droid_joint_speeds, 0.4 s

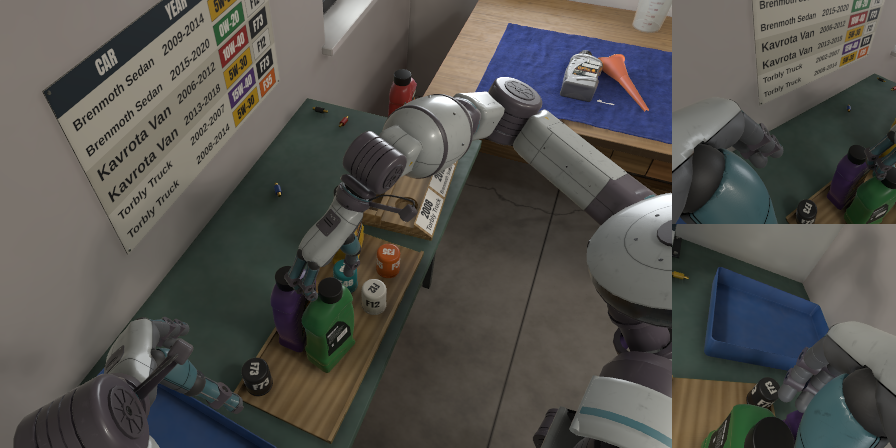R joints 134 24 -74 105 -88 70 -164, 649 161 269, 1 0 -100, 37 93 1, 66, tips 21 15 153, 29 101 155, 6 101 154. L joints 133 74 -49 87 -66 100 -156, 618 476 467, -19 -48 -86, -97 24 8, 119, tips 21 14 152, 30 -130 154, 6 -130 154. Torso joints 281. Camera 250 640 1132, 41 -52 -75, -82 -58 -4

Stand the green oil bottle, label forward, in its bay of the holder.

[-0.08, 0.02, -0.03, 0.05, -0.07, -0.05, 0.02, 0.56, 0.000, 0.011, 0.000, 0.000, -0.015, 0.000, 0.000, -0.015, 0.000, 0.00, 0.00, 0.00, 0.00, 0.00, 0.00, 0.00, 0.00, 0.000, 0.000, 0.000, 0.000, 0.000, 0.000, 0.000, 0.000, 0.000, 0.000]
